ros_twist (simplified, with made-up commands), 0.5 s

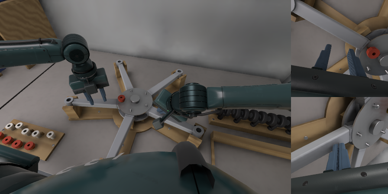R 412 41 102, 37 37 -85, 17 88 45, 2. L 377 280 132, 1 -1 -100, 58 -81 1, 37. Base. Head 15 49. Camera 102 19 528, 63 17 -75, 26 -97 0

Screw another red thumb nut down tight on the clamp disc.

right_twist: {linear: {x: 0.000, y: 0.000, z: 0.000}, angular: {x: 0.00, y: 0.00, z: 0.00}}
right_gripper: {position: 0.006}
left_twist: {linear: {x: -0.115, y: 0.157, z: -0.005}, angular: {x: -0.01, y: 0.01, z: 1.92}}
left_gripper: {position: 0.037}
cmd_vel: {linear: {x: 0.000, y: 0.000}, angular: {z: 0.000}}
head: {pan: 0.00, tilt: 0.00}
